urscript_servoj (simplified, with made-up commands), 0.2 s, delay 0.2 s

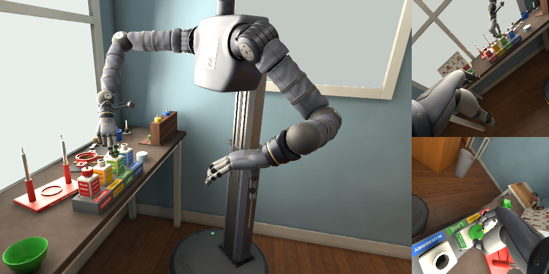R joints 90 38 -137 94 -37 13 108, 473 -145 934, 0 0 -100, 22 98 0, 28, tips 14 25 124, 24 70 125, 6 67 124, -10 40 59, -21 40 53. L joints -35 32 46 109 96 -81 -73, 291 431 1015, 18 -19 -97, -65 72 -26, 96, tips 15 12 123, 21 -106 124, 4 -106 125, -13 -107 122, -28 -104 102. Torso joints 874. Base. Camera 667 908 1362, -49 -81 -33, -86 51 4
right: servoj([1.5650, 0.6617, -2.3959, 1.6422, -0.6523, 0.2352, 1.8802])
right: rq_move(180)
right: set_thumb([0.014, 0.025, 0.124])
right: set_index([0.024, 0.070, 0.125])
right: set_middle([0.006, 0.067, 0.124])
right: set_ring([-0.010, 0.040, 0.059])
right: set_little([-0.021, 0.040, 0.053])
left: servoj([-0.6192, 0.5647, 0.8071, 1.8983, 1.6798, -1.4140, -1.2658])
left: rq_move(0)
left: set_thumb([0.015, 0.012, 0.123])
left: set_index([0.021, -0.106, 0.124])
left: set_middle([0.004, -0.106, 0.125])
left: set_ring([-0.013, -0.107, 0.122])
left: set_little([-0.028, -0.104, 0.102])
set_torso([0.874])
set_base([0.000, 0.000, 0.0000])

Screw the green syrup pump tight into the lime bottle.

right: servoj([1.6707, 0.6049, -2.5684, 1.7711, -0.2859, -0.0863, 1.8296])
right: rq_move(218)
right: set_thumb([0.018, 0.040, 0.121])
right: set_index([0.022, 0.059, 0.123])
right: set_middle([0.006, 0.063, 0.123])
right: set_ring([-0.010, 0.042, 0.057])
right: set_little([-0.021, 0.041, 0.052])
left: servoj([-0.6225, 0.5693, 0.8172, 1.9105, 1.6849, -1.4184, -1.2516])
set_torso([0.869])
set_base([0.000, 0.000, 0.0002])
